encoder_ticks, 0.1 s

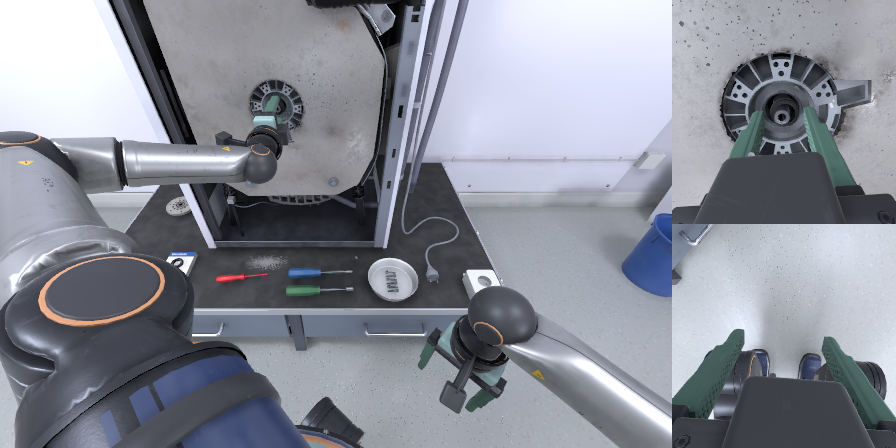R joints 65 6 -84 97 -114 95 -92, 345 39 222, 0 0 -100, 0 -100 0, 80. L joints 67 96 -84 113 -13 -64 19, 469 625 479, 70 71 0, 1 -1 -100, 40. Torso joints 48. Head 45 44. Camera 98 58 753, 51 51 -69, 71 -71 0
2787,2120,1088,3151,745,3133,1003,80,2815,3137,1088,3329,1900,1318,2264,40,48,2560,2549

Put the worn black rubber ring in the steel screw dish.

2787,2121,1088,3151,745,3133,1003,80,2816,3123,1094,3295,1902,1342,2262,40,48,2560,2549
